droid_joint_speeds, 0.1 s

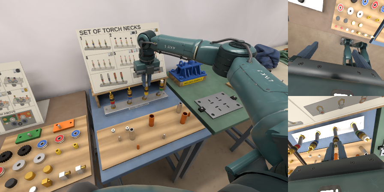R joints 91 36 -92 68 -89 89 -147, 578 -257 946, 0 0 -100, -3 -100 0, 14. L joints 5 107 12 124 113 -94 36, 314 364 1067, 0 0 -100, 0 -100 0, 110. Torso joints 378. Base. Head -24 41. Camera 106 -34 1315, 69 -31 -65, -41 -91 0

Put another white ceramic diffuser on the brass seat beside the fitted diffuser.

[-0.01, 0.00, 0.00, 0.00, 0.00, -0.01, 0.00, 0.93, -0.02, 0.01, 0.01, 0.00, 0.00, 0.01, 0.00, 0.00, 0.000, 0.000, 0.000, 0.00, 0.00, 0.00]
